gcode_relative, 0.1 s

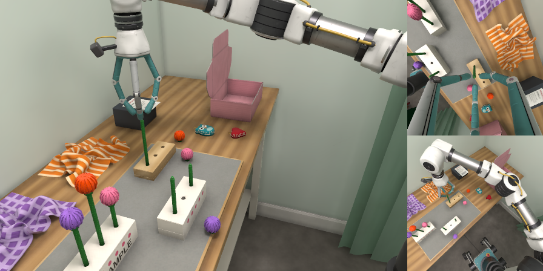R 675 16 1022, 1 0 -100, 63 -77 1, 25, tips 0 -19 200, 17 9 200, -16 9 199. Camera 205 543 1362, 41 -75 -51, -88 -48 -1

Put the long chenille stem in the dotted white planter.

G91 G1 X-0.2 Y0.3 Z-14.8 A0.0 B0.0 C0.0 S15.6
M100 (thumb) 0.0 2.8 -1.0
M100 (index) -3.2 -1.6 -1.5
M100 (middle) 3.6 -2.1 -1.5
